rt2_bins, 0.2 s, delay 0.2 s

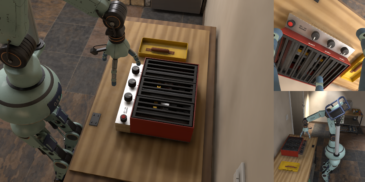R 407 11 1123, 0 0 -100, 0 100 0, 142, tips 0 -82 146, 71 41 147, -71 41 147. Base. Camera 634 -758 1954, -12 62 -77, 98 20 0

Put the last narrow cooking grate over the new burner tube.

1 128 128 128 128 128 128 0 128 128 128 128 128 128 128 128 128 128 128 128
